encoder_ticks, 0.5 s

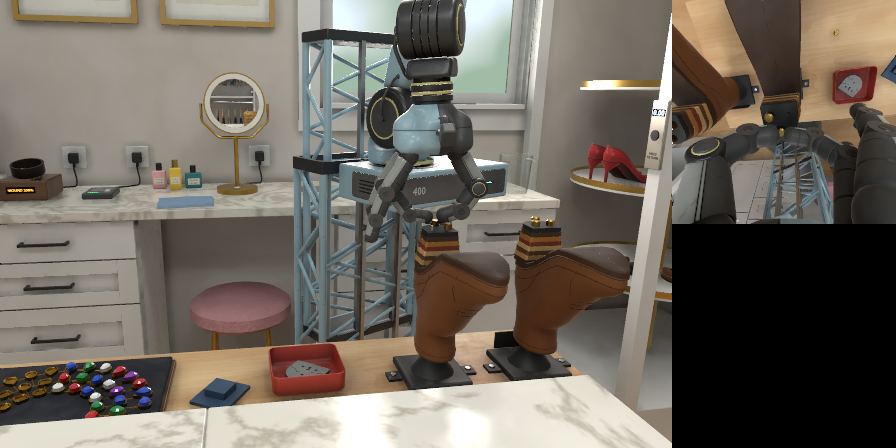R joints -3 15 -46 132 22 40 67, 422 -264 246, 3 5 -100, -57 -82 -6, 4, tips 0 -18 158, 30 95 177, 0 10 159, -30 94 176. Torso joints 519. Camera 987 -836 436, -80 56 -24, 57 82 1
2012,2216,1529,3547,2296,2507,2805,4,0,-18,158,30,95,177,0,10,159,-30,94,176,519

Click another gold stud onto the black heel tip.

2023,2232,1539,3551,2314,2495,2788,0,0,-3,150,30,95,176,0,-10,148,-30,95,176,518
